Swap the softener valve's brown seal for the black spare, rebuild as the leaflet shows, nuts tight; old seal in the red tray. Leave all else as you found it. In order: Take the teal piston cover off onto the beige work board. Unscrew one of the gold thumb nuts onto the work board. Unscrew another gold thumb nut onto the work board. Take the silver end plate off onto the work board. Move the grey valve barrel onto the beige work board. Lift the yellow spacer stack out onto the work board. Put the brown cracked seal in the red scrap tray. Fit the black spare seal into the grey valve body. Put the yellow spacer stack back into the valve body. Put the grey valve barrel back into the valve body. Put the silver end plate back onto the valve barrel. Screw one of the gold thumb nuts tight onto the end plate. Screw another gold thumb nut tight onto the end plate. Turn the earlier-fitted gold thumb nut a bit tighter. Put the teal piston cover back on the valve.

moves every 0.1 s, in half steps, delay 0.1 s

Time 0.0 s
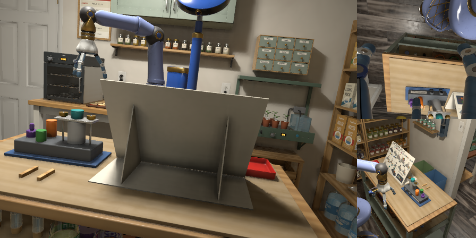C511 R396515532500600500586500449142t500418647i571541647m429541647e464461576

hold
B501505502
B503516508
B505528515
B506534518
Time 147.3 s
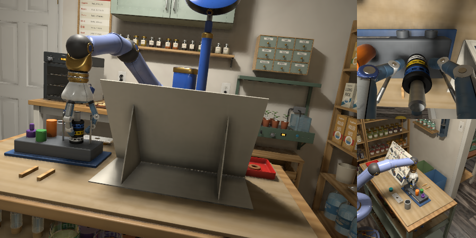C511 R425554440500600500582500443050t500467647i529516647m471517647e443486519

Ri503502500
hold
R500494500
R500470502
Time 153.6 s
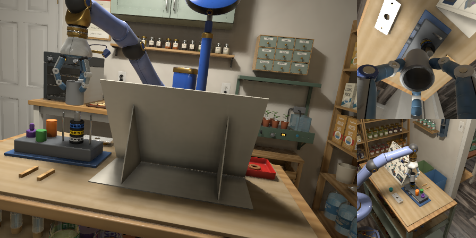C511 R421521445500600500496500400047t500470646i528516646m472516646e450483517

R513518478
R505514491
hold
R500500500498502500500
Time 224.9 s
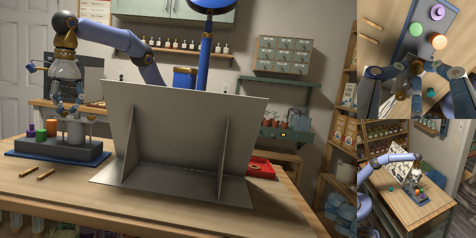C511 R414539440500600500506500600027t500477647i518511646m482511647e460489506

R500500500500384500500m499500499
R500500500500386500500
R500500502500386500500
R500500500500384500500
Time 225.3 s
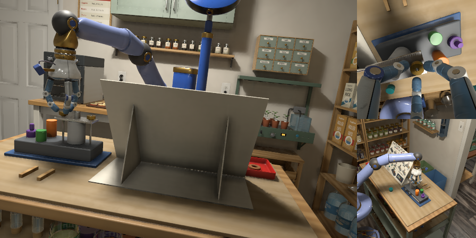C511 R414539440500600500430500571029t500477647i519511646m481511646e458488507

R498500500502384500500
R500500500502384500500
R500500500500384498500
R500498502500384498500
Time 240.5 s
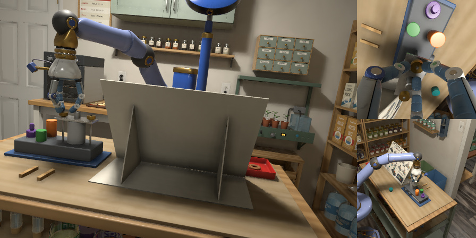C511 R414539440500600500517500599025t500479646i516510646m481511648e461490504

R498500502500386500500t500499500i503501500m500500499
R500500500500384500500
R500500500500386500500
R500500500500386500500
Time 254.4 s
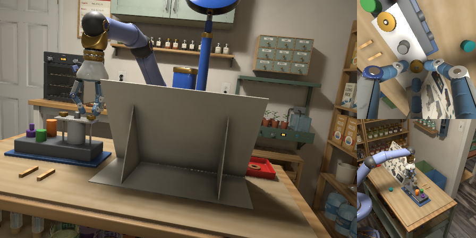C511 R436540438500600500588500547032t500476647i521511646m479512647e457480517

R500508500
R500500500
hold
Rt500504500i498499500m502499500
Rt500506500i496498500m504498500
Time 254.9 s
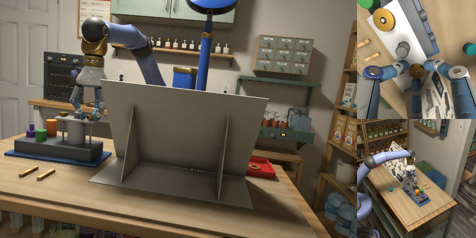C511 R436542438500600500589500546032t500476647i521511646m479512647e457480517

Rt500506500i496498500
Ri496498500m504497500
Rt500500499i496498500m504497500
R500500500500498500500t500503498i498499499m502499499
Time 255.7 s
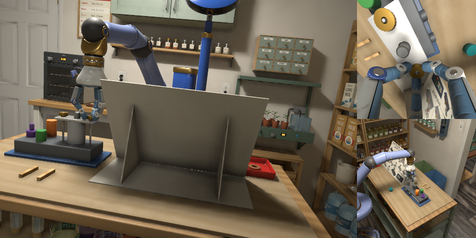C511 R436542438500600500588500547019t500483646i516509646m485509646e457480517

R500498502500540500500m529483478
R500498502500566500500
R500498502500586500500
R500498502498594500500
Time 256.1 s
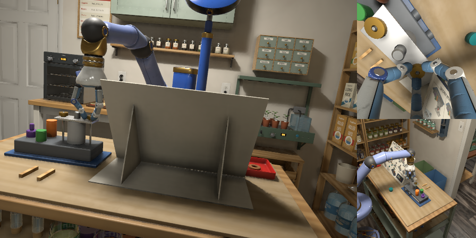C511 R436542438500600500598500521019t500484646i517509646m486509645e458480517

R501498504498592500500
R500496502500576500500
R502496502500554500500
R502498502500544500500i467485477m527481479
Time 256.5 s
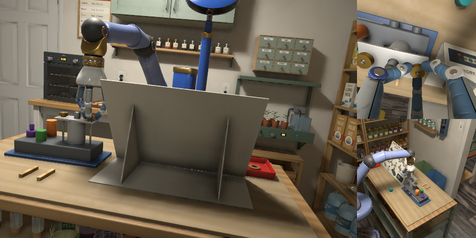C511 R436542438500600500591500459019t500483646i518507646m487510645e460479516

R502496502500542500500
R500496500500540500500t500523487i469491481m523479481
R500496500498542500500t500519490i473496485m518480486
R500496500498542500500t500521488i469495482m520476483
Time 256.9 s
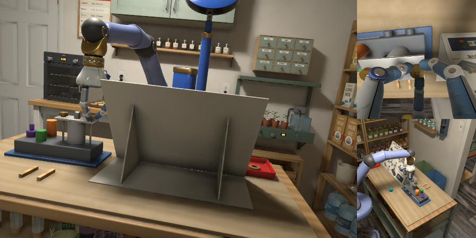C511 R436542439500600500572500430019t500484646i518503645m489514645e462479516

R500496500500542500500t501523486i466494479m522474479
R500496500500542500500t501525485i464494477m523473477
R500496500500542500500t501525485
R500496500500542500500t501525485i464495477m523472477
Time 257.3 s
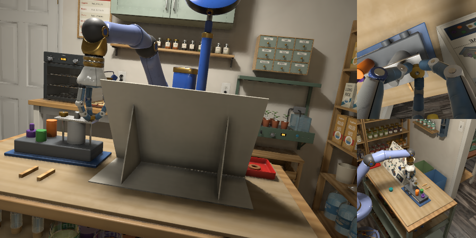C511 R436542439500600500551500414018t500484646i518504645m488513645e463479516

R500496500500542500500t501524485
R500496500498542500500
R500496500498540500500t501525485i463496477m523471477
R498496500500532500500
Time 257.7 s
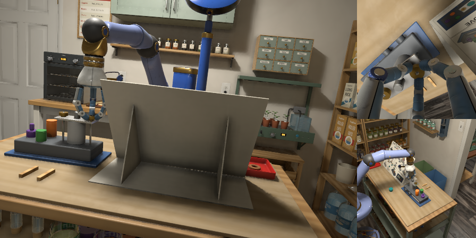C511 R436542439500600500523500403018t500484646i517504645m487513645e464479515

R498496500500522500500t501524486i463497477m522470477
R498496500500516500500
R498496500500514500500t501524485i463498477m522469476
R498496500500514500500t501524485i463498477
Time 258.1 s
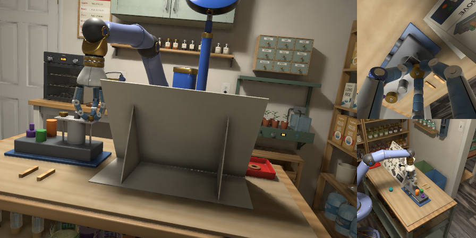C511 R436542439500600500505500400018t500484646i517505645m487512646e465479515

R500500500500496500500t501524485i463499477m522469476
Rt501524486m522469476
Rt501524486
R496498501500502500500t501524486i464497478
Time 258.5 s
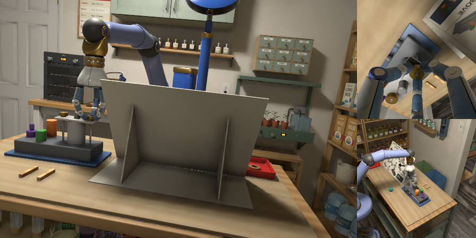C511 R437542439500600500505500400018t500484646i515507645m484511646e465479515

R496498501t501524486i465497478
R498500500500500500500
Rt501524486m529476476
Rt501524486i468494479
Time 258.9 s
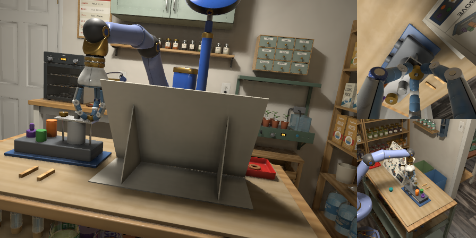C511 R437542439500600500506500400019t500485646i512510645m479505646e465479515

Rt501523486i469493479m531479476
Rt501518491i477491486m525484484
Rt500506497i491498496m509494496
Rt500499500i500501500m499500500
Rt500499500i500502500
Rt500499500i500502500m498500500
Rt500499499i500502499
Rt500494500i504503500m496503500
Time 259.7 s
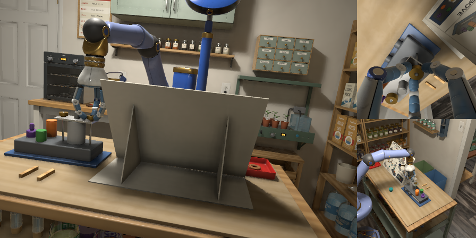C511 R437542439500600500505500400024t500482646i515511646m477506647e465479515

Rt500486500i512506500m492509500
R500500500t500486501i515507501m489511500
Rt500492501i510504501m491511500
Rt500497500i504501500m494509499
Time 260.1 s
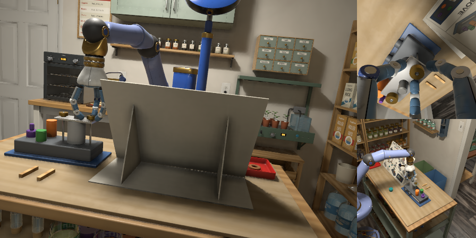C511 R437542439500600500505500400045t500470646i525516646m471513647e465479515

Ri500499500m500503500
R500496500i500499500m503498500
R498482500m505496500
R498466502500502500500
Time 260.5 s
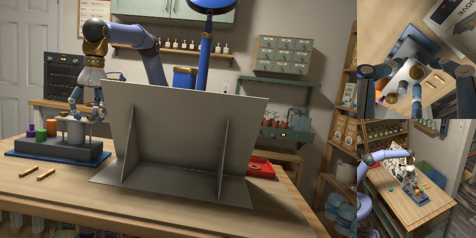C511 R437541439500600500505500400053t500467646i529517646m468519646e465479515

R503460510500504500500
R511466521500504500500
R523482539500506500500
R536500558500510500500
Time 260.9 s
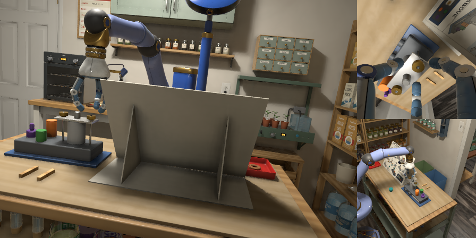C511 R437535441500600500503500400050t500467646i529517646m471517646e466477517

R548520575500514500500
R555536586502518500500
R558550589502520500500
R555558586502520498500
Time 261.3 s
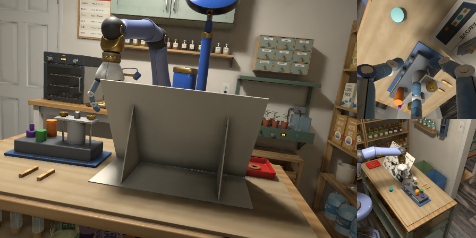C511 R447539456499600500493500400050t500467646i529517646m471517646e472467532

R548568579502518498500
R538572564502516498500
R528572545502514500500
R518566528500510500500
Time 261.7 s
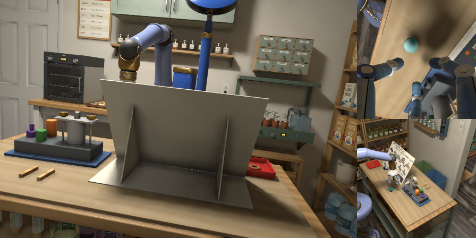C511 R457553472500600500480500402050t500467646i529516646m471517646e477463546

R510554513500506500500
R505540505500504500500
R500522502
hold
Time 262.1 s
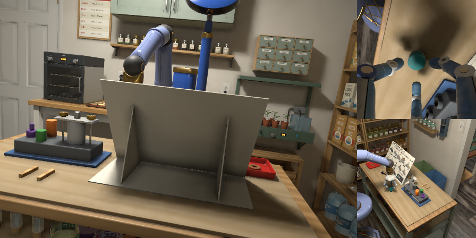C511 R459564476499600500474500403050t500467646i529516646m471517646e477463545

hold
hold
R502510502
R504520501
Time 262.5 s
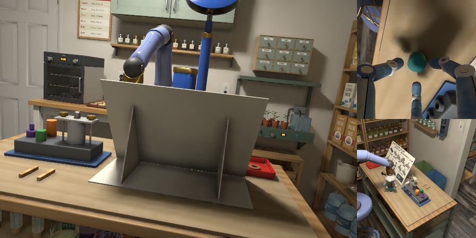C511 R459565476499600500474500403050t500467646i529516646m471517646e477463545

R504524501
R502524500
R500520500
R500516500
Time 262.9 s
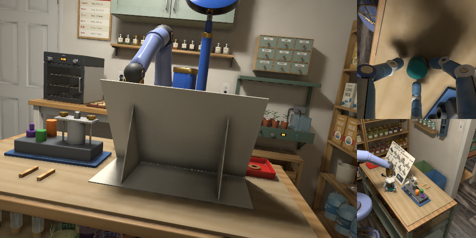C511 R460571476499600500474500403050t500467646i529516646m471517646e477464543

hold
hold
hold
Rt500505500i496498500m503498500
hold
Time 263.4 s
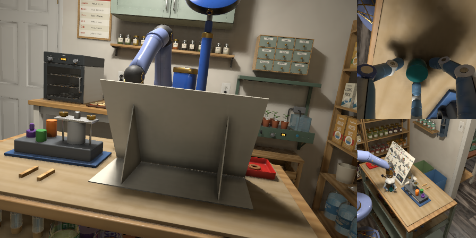C511 R460572476499600500474500403050t500467646i529516646m471517646e477464542

Rt500505500i496498500m503498500
Rt500505500i496498500m503498500
Rt500505500i496498500m503498500
Rt500505500i496498500m503498500
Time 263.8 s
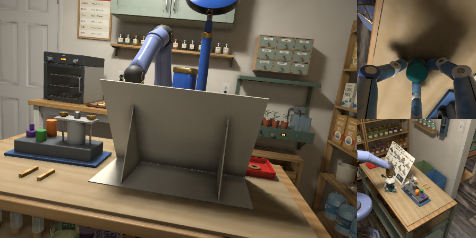C511 R460572476499600500474500403040t500473646i524514646m475515646e477464542

Rt500505500i496498500m503498500
Rt500499500i501500500m503498500
Rt500503498i496497498m504498498
Rt500509496i489493495m510494496
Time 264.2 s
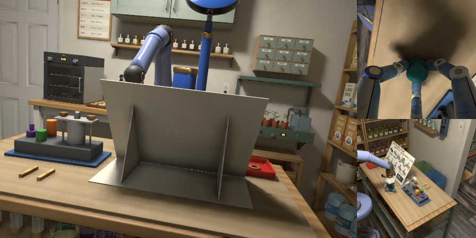C511 R460572476499600500474500403035t500476647i523513647m477513647e477464542

Rt500511496i487492494m511494495
hold
R500496500
R500488500
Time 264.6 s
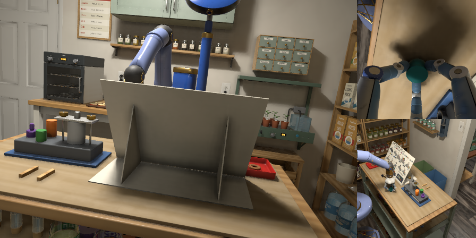C511 R460572476499600500474500403032t500478646i521513646m478513646e477464542

R498478498
R493472495
R484462484500498498500
R472450471500496500500
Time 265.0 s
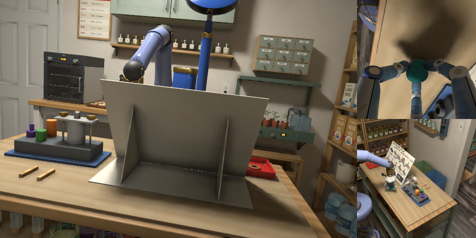C511 R459567475499600500474500403032t500478646i521513646m478513646e477463543

R460436459502494500500
R449426448502492500500t500510496i487491494m513493495
R442424441500492500500t500512495i485490493m515492493
R440422437500490500500t500513494i483489491m516491492
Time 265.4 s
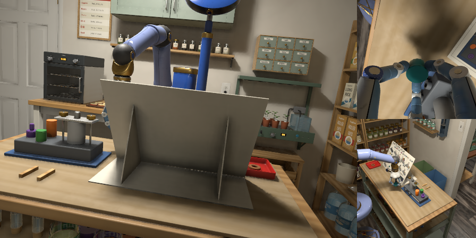C511 R450553466500600501479501402032t500478646i521513646m478513646e475464540

R439422435500490500500i483490492
R437424433500490502500
R437430435498490502500
R442440441498492500500
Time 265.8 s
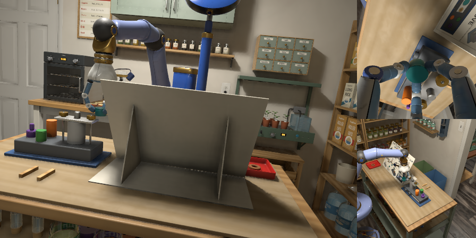C511 R437537452500600501486501401031t500478646i521513646m479512645e469470529

R449452448500494500500
R456464453500496502500
R465482462498496502500
R477502477
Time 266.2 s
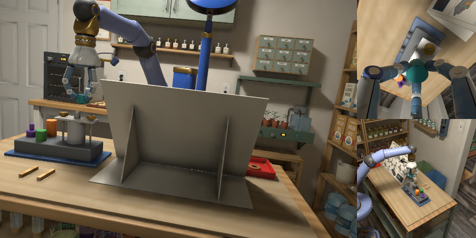C511 R426527441500600501490501400031t500478646i521513646m479512645e460482513

R488512487500498500500
hold
hold
hold
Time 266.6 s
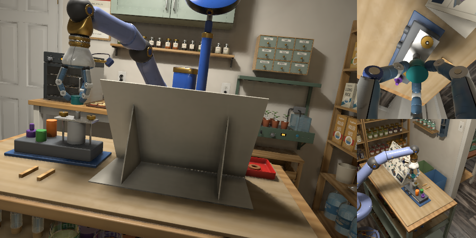C511 R425529439500600501491501400031t500478646i521513646m479512645e458485511

R500520502
R500538502
R500532502
R500520500
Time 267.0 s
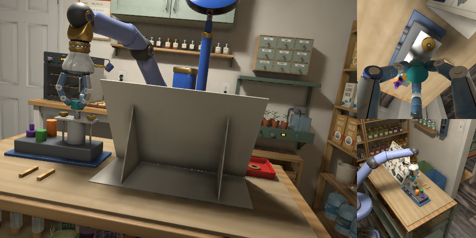C511 R425534440500600501491501400031t500478646i521513646m479512645e459483512

R500516500t500513495i484489492
R500518500
R500518500
R500516500
